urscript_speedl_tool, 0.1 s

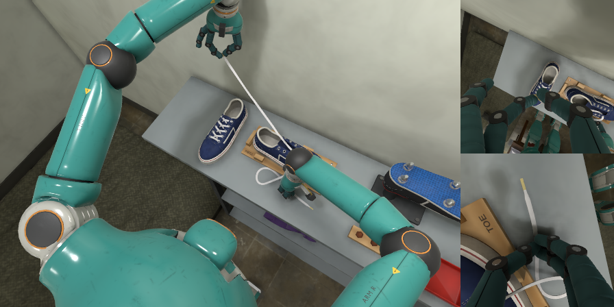R 110 896 279, 0 100 0, -81 0 -59, 0, tips 0 -4 144, 12 4 146, -12 3 146. L -82 578 595, -17 98 11, 97 18 -17, 30, tips 0 8 144, 12 -72 147, -12 -6 145. Base. Camera 1693, -9 90 42, 99 10 0

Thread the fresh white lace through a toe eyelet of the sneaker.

speedl(in_tool([0.060, 0.030, 0.000, 0.00, 0.00, 0.38]), a=5) # right
rq_move(255) # right
set_thumb([0.000, -0.050, 0.029]) # right
set_index([0.000, 0.030, 0.014]) # right
set_middle([0.000, 0.032, 0.021]) # right
speedl(in_tool([0.000, 0.000, 0.000, 0.00, 0.00, 0.00]), a=5) # left
rq_move(197) # left
set_thumb([0.000, 0.000, 0.000]) # left
set_index([0.000, 0.000, 0.000]) # left
set_middle([0.000, 0.000, 0.000]) # left
set_base([0.000, 0.000, 0.00])
